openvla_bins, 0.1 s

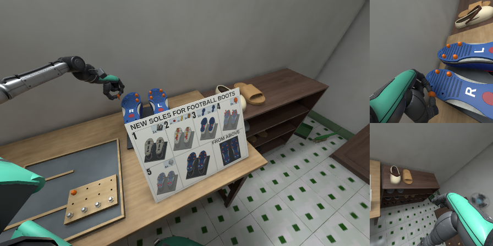R 463 -155 139, 4 71 70, 34 -67 66, 96, tips 15 -12 123, 21 106 124, 4 106 125, -13 107 122, -28 104 102. L -316 -122 680, 5 72 70, -39 65 -65, 4, tips 17 -33 106, 18 -59 108, 6 -45 63, -10 -43 56, -22 -42 51. Base. Head 20 39. Camera 556, -4 -71 -70

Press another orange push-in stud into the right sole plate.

128 128 128 128 128 128 255 128 128 128 128 128 128 128 128 128 128 128 128 128 128 128 130 123 138 128 122 121 0 128 128 128 128 128 128 128 128 128 128 128 128 128 128 128 128 128 128 128 128
